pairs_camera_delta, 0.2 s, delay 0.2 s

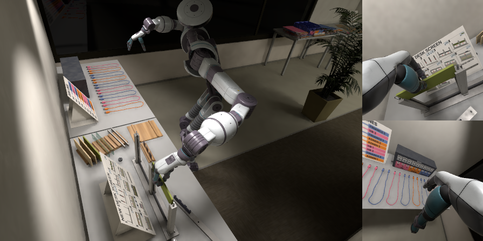R -412 -668 2047, -8 77 63, -100 -3 -9, 119, tips 21 -14 152, 30 130 154, 6 130 155. L -88 273 1019, -18 77 61, 87 -17 47, 2, tips 21 -47 153, 30 -69 155, 5 -70 155. Base. Camera 1150, 8 -77 -63

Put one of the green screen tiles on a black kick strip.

R: position x=+0 y=+0 z=-1 thumb thumb_x=+0 thumb_y=+0 thumb_z=+0 index index_x=+0 index_y=+0 index_z=+0 middle middle_x=+0 middle_y=+0 middle_z=+0 | L: position x=-8 y=+82 z=+67 rotation rx=+0.2 ry=-0.7 rz=+0.1 grip=-2 thumb thumb_x=+2 thumb_y=-19 thumb_z=-7 index index_x=+0 index_y=+13 index_z=-5 middle middle_x=+0 middle_y=+6 middle_z=-3 | base forward=+0 left=+0 turn_left=+0.0
